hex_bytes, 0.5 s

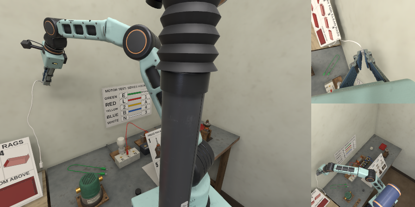R -521 125 664, -58 74 32, -48 -64 60, 11. Base. Camera 671, 1 34 94, 100 -2 0

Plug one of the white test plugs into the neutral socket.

800800800800800800FFE800800800
